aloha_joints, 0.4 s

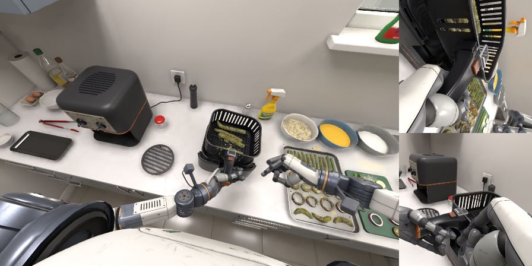R joints 75 82 -122 108 3 35 84, 308 -167 1161, -16 65 -74, 75 57 34, 0, tips 21 44 80, 17 48 125, 6 43 74, -10 40 66, -22 38 60. L joints -4 28 -62 107 129 18 16, 305 -98 1123, 27 -96 12, -72 -11 69, 0, tips 16 -59 118, 19 -75 124, 5 -39 121, -12 -60 122, -27 -88 110. Torso joints 870. Camera 109 14 1649, 54 11 -84, 21 -98 0
[-0.062, 0.497, -1.089, 1.870, 2.248, 0.318, 0.281, 0.00, 0.016, -0.059, 0.118, 0.019, -0.075, 0.124, 0.005, -0.039, 0.121, -0.012, -0.060, 0.122, -0.027, -0.088, 0.110, 1.300, 1.438, -2.128, 1.886, 0.059, 0.614, 1.474, 0.00, 0.021, 0.044, 0.080, 0.017, 0.048, 0.125, 0.006, 0.043, 0.074, -0.010, 0.040, 0.066, -0.022, 0.038, 0.060, 0.870]

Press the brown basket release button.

[-0.039, 0.521, -1.115, 1.931, 2.276, 0.366, 0.241, 0.00, 0.013, -0.067, 0.114, 0.021, -0.065, 0.123, 0.005, -0.038, 0.121, -0.012, -0.061, 0.122, -0.027, -0.088, 0.110, 1.271, 1.464, -2.107, 1.799, 0.031, 0.770, 1.521, 0.00, 0.022, 0.044, 0.080, 0.017, 0.049, 0.125, 0.006, 0.044, 0.074, -0.010, 0.040, 0.066, -0.022, 0.038, 0.060, 0.870]
